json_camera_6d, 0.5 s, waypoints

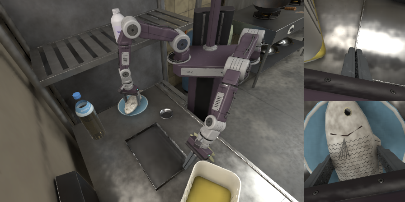R -132 13 1175, 11 72 69, -95 -13 29, 85. L 167 315 818, -39 84 38, -54 -54 64, 2. Camera 834, -11 -72 -69
{"right": {"position": [-0.132, 0.013, 1.175], "rotation": [-0.296, 0.684, -0.667, -0.949, -0.131, 0.286], "gripper": 0.085}, "left": {"position": [0.167, 0.315, 0.818], "rotation": [-0.744, -0.047, -0.666, -0.542, -0.541, 0.643], "gripper": 0.002}}

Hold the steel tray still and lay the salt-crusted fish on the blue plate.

{"right": {"position": [-0.132, 0.014, 1.176], "rotation": [-0.295, 0.684, -0.667, -0.949, -0.131, 0.286], "gripper": 0.081}, "left": {"position": [0.168, 0.315, 0.818], "rotation": [-0.742, -0.048, -0.669, -0.543, -0.541, 0.642], "gripper": 0.000}}
